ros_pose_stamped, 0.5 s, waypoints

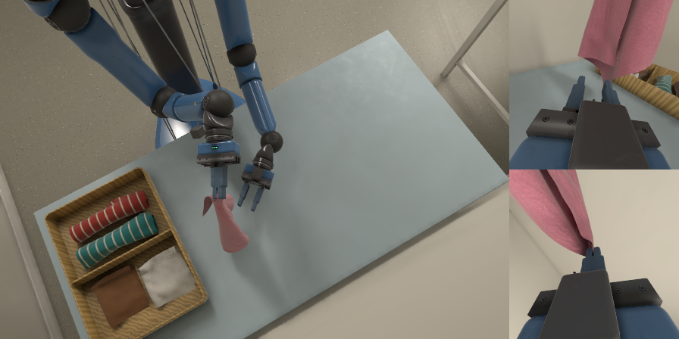R 668 -101 426, 87 -46 -14, 48 84 26, 2. L 654 -39 124, 64 -77 -3, -77 -64 0, 34. Base. Camera 932 -107 1318, -29 12 -95, 49 87 -4
right_pose: {position: {x: 0.6684, y: -0.1006, z: 0.4255}, orientation: {x: 0.276, y: 0.702, z: -0.074, w: 0.653}}
right_gripper: {position: 0.0018}
left_pose: {position: {x: 0.6536, y: -0.0386, z: 0.1235}, orientation: {x: 0.652, y: -0.303, z: 0.630, w: 0.295}}
left_gripper: {position: 0.0343}
base: {forward: 0.0000, left: 0.0000, turn_left: 0.000}

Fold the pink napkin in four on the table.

right_pose: {position: {x: 0.6686, y: -0.1010, z: 0.4254}, orientation: {x: 0.276, y: 0.701, z: -0.074, w: 0.653}}
right_gripper: {position: 0.0000}
left_pose: {position: {x: 0.6854, y: -0.1026, z: 0.1258}, orientation: {x: 0.680, y: -0.231, z: 0.658, w: 0.226}}
left_gripper: {position: 0.0503}
base: {forward: 0.0000, left: -0.0001, turn_left: 0.000}
